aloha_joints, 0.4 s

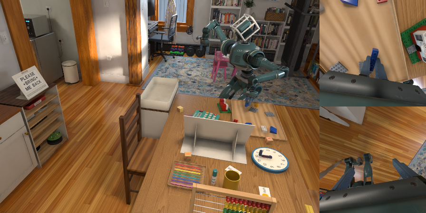R joints -7 129 31 122 -47 84 -136, 321 -266 1054, 0 0 -100, 0 -100 0, 110. L joints 93 95 -98 97 -91 85 23, 338 552 840, -1 1 -100, 37 -93 -1, 14. Torso joints 304. Base. Camera 1613 1900 1768, -30 -82 -49, -94 34 1
[1.628, 1.665, -1.719, 1.694, -1.597, 1.490, 0.410, 0.13, -0.130, 2.256, 0.535, 2.137, -0.819, 1.470, -2.379, 1.00, 0.304, 0.000, 0.000, 0.000]

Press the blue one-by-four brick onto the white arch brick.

[1.606, 1.521, -1.704, 1.706, -1.588, 1.480, 0.855, 0.00, -0.130, 2.256, 0.535, 2.137, -0.819, 1.470, -2.379, 1.00, 0.304, 0.000, 0.000, 0.000]
